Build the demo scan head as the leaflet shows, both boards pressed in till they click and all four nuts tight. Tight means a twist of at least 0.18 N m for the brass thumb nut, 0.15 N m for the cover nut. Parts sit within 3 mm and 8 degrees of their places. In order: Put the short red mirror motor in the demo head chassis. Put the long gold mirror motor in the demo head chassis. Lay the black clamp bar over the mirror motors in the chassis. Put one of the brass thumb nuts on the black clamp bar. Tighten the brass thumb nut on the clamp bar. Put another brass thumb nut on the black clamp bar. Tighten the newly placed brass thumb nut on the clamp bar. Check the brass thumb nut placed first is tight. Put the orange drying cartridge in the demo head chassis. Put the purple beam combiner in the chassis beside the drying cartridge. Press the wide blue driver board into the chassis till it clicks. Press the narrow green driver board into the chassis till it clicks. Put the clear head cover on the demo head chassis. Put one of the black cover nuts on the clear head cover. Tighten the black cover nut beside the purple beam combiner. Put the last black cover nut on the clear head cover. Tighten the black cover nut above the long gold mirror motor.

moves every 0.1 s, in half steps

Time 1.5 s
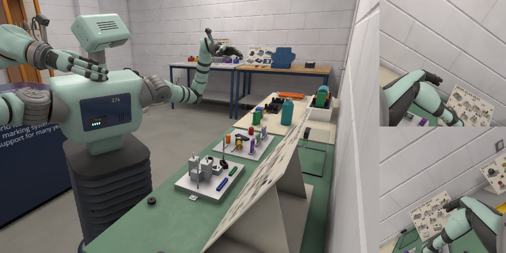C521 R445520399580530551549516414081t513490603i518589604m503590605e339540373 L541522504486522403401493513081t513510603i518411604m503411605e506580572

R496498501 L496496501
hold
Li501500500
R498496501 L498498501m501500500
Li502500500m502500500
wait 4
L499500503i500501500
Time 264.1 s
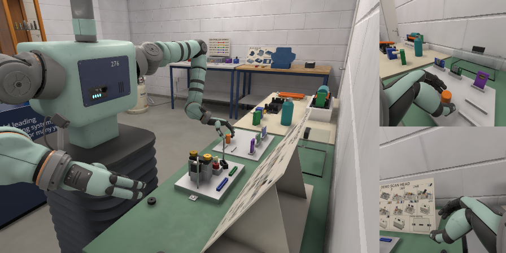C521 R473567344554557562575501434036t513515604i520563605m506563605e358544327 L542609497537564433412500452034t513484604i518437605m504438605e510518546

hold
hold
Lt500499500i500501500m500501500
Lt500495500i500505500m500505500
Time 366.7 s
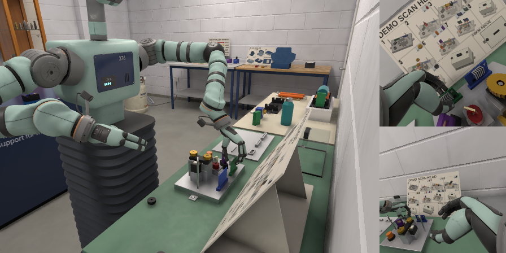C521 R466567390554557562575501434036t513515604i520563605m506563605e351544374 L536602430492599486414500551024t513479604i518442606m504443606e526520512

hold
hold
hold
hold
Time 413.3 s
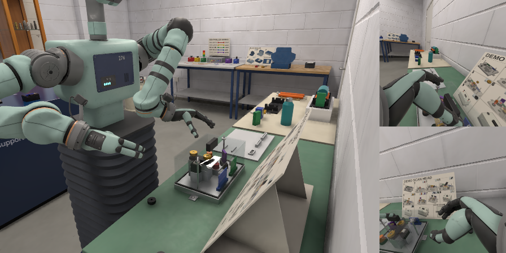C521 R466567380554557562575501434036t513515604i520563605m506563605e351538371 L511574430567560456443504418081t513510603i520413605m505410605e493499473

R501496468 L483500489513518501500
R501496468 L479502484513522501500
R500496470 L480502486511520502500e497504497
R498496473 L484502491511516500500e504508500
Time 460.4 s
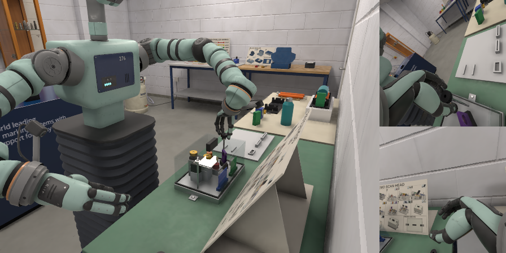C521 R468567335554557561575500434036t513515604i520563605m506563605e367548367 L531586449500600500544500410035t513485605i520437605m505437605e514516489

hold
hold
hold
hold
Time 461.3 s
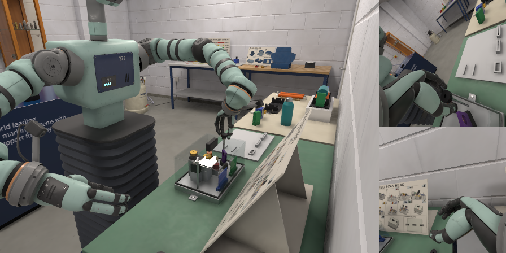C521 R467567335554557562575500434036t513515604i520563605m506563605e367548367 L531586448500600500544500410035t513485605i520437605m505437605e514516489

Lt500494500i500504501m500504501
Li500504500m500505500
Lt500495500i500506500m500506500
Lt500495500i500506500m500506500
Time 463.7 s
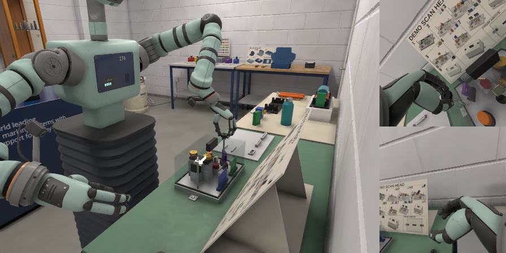C521 R468567335554557562575500434036t513515604i520563605m506563605e367549367 L531586449500600501414500550019t514476604i520445606m506444606e522493514

L498496507500602500500
L498498507498600501500t499492498m499508497
L499498509499600503500e500488530
L500498506499598503500
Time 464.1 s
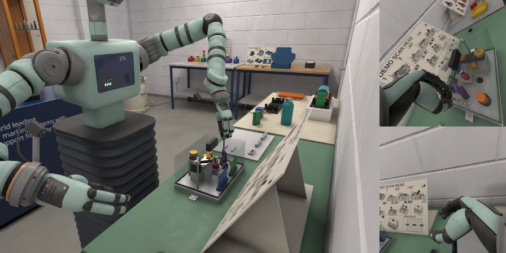C521 R468567335554557561575500434036t513515604i520563605m506563605e367549367 L531587449500600501474499596018t513475604i520444606m505443606e524492525

L503498503496598501500e456444410
L504494500497600499500e467478412
L503494503502600499500
L505498507503600501500t500489497i499505498m500505498
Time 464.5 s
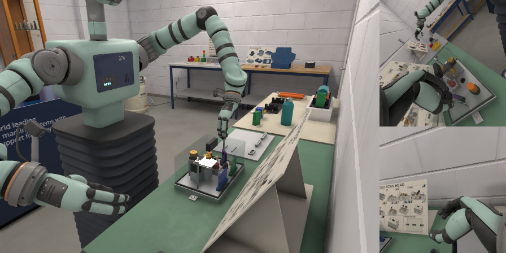C521 R467567335554557561575500434036t513515604i520563605m506563605e367548367 L531586449501600499548500588019t513477604i520446605m505445605e518487510

L504498505503602501500
L504496505502602499500
L503496503500602500500
L503498501500602500500t499491498m501507498
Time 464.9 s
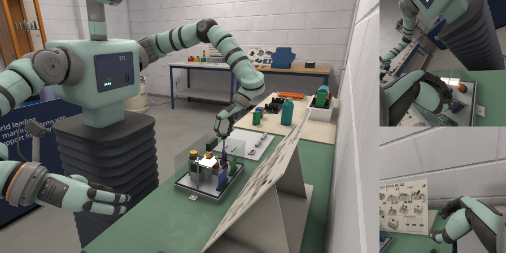C521 R468567335554557561575500434036t513515604i520563605m506563605e367548367 L531586449500600500596500528018t513476604i520445605m504444606e518498500

L503498501499600498500
L502498499499602498500
L500498500500602500500
L498498501500600500500
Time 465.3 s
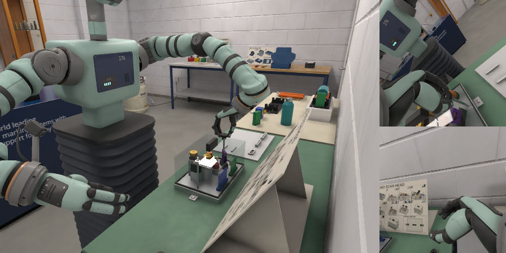C521 R467567335554557561575500434036t513515604i520563605m506563605e367548367 L531586448499600500588500453019t512476604i520445605m506444606e513510489

L497498503499602498500
L497498503499600498500
L497498503500566500500
L497496503500524500500
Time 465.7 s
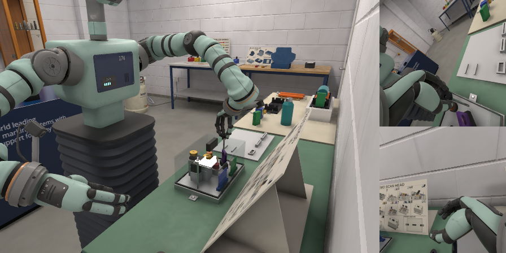C521 R467567335554557562575500434036t513515604i520563605m506563605e367548367 L531586448499600500547500412019t513477605i520446605m506445606e507509481

hold
hold
hold
hold
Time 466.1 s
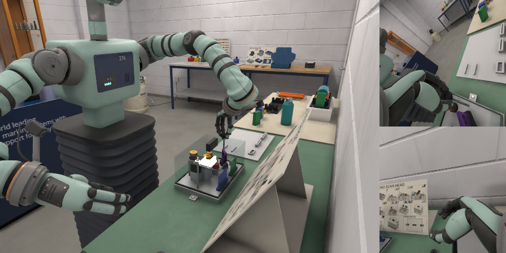C521 R468567335554557561575500434036t513515604i520563605m506563605e367548367 L531586448499600500547500412019t513477605i520446605m506445606e506508481

Lt500494499i500503500m500503499
Lt500499500i500501500m500501500
Lt500501500i500499500m500499500
Lt500501500i500498500m500498500
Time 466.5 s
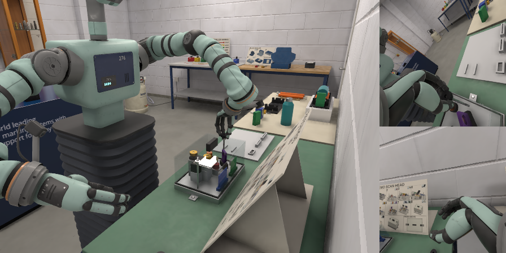C521 R467567335554557561575500434036t513515604i520563605m506563605e367548367 L531586448499600500547500412021t513479605i520445605m506444606e506508481

Lt500502500i500498500m500498500
Lt500503500i500497500m500497500
Lt500506500i500493500m500493500
Lm500494499
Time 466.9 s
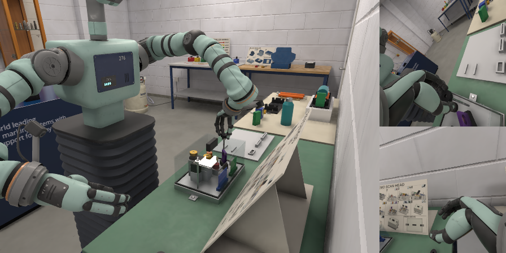C521 R468567335554557562575500434036t513515604i520563605m506563605e367548367 L531586448499600500547500412031t513482605i520440605m506439606e506508481

hold
hold
hold
hold
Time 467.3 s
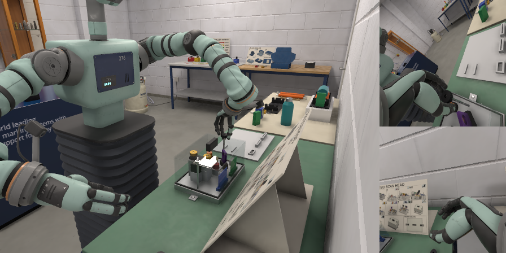C521 R467567335554557561575500434036t513515604i520563605m506563605e367548367 L531586448499600500547500412035t513485605i520437605m506437605e506508481

L499498503499480498500
L499498503499440498500
L500498504500410500500
L502498506501400502500
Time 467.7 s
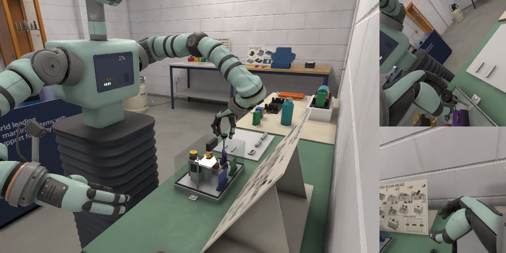C521 R467567335554557562575500434036t513515604i520563605m506563605e367548367 L531586448501600500583500445036t513485605i520437605m506437605e510510484

L502496506498398501500
L500496504498398501500
L498494505498398501500
L498496507498398501500
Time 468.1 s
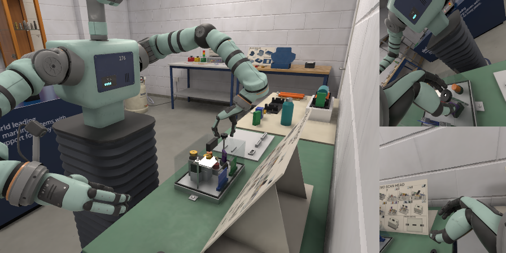C521 R468567335554557561575500434036t513515604i520563605m506563605e367548367 L532586449501600500598499519036t513485605i520437605m506437605e516503495

L498496505498398501500
L498496505498398501500
L498494505498398501500
L498496505500398500500
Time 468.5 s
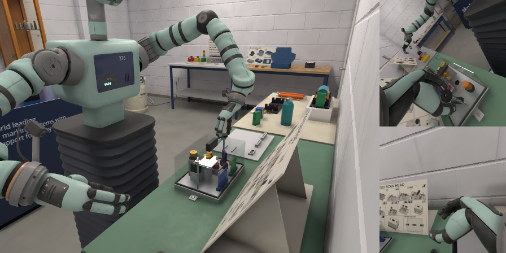C521 R468567335554557562575500434036t513515604i520563605m506563605e367548367 L531586449500600500556500583036t513485605i520437605m506437605e518490506

L498496505500398500500
L497496503498398501500
L495498504497398499500
L496498506502400499500e541552587
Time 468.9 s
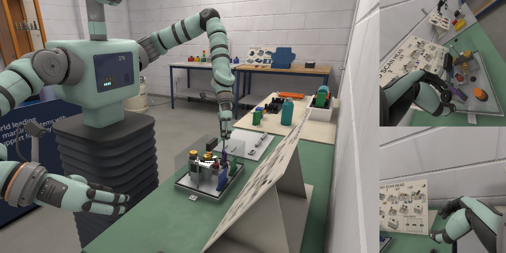C521 R467567335554557562575500434036t513515604i520563605m506563605e367548367 L531587449500600500481500598036t513485605i520437605m506437605e522488520

L498496507502400499500e529552549
L499494503499400498500
L497494497497398499500
L495496498499398498500e482496423
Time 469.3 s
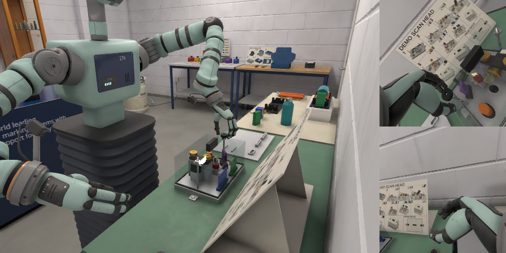C521 R468567335554557561575500434036t513515604i520563605m506563605e367549367 L531586450498600500417498556036t513485605i520437605m506437605e525496522

L495496498501398497500
L497496499501398497500
L497498499501398497500
L498498501501400497500
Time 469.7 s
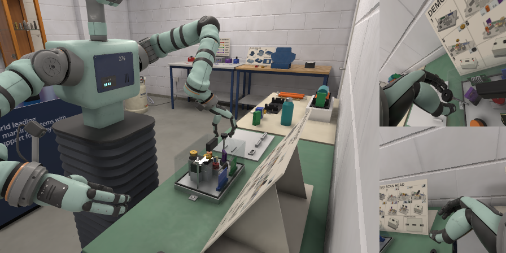C521 R467567335554557562575500434036t513515604i520563605m506563605e367549367 L530586449499600500402499482036t513485605i520437605m506437605e520496505

L500498500501400497500
L499496498500398500500
L499496498500398500500
L500498500500400500500
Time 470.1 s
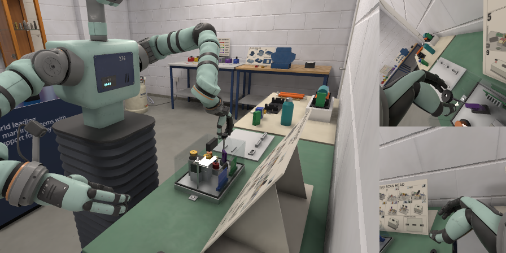C521 R467567335554557561575500434036t513515604i520563605m506563605e367548367 L531586448499600500443500418036t513485605i520437605m506437605e515502493

L501498502500400500500
L501498504500400500500
L500498506500400500500
L500498506500400500500
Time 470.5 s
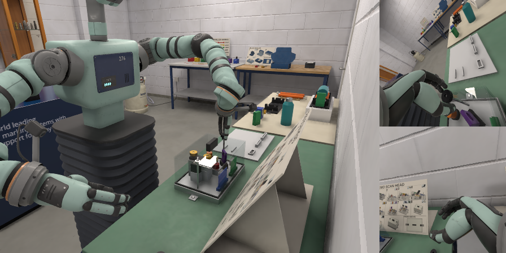C521 R468567335554557561575500434036t513515604i520563605m506563605e367548367 L531586448499600500518500402036t513485605i520437605m506437605e513512488

L500498506500420500500
L500498504500460500500
hold
hold
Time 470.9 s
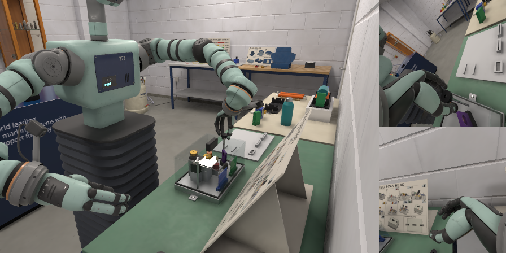C521 R468567335554557561575500434036t513515604i520563605m506563605e367548367 L531586449499600500544500410036t513485605i520437605m506437605e514516489

hold
hold
hold
hold
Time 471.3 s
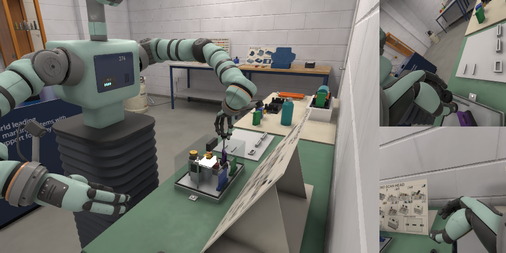C521 R467567335554557562575500434036t513515604i520563605m506563605e367548367 L531586448499600500544500410036t513485605i520437605m506437605e514516489

hold
hold
hold
Lt500494500i500504500m500504500
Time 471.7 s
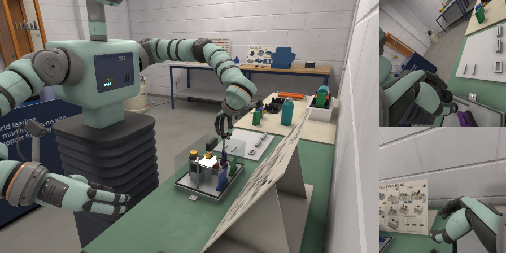C521 R467567335554557562575500434036t513515604i520563605m506563605e367548367 L531586448500600500544500410035t513485605i520437605m506437605e514516489

Lt500493500i500505500m500505500
Lt500493500i500505500m500505500
Lt500494500i500505500m500505500
Lt500495500i500505500m500505500
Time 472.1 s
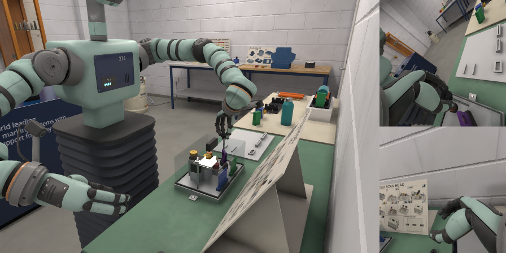C521 R468567335554557562575500434036t513515604i520563605m506563605e367548367 L531586448500600500544500410022t513478605i520444605m506443605e514516489

Lt500500499i500505500m500505500
Li499506500m499500500
Lt500489497i499504499m500504498
Lt502477493i498508497m499508496
Lt503472490i498511495m500511495
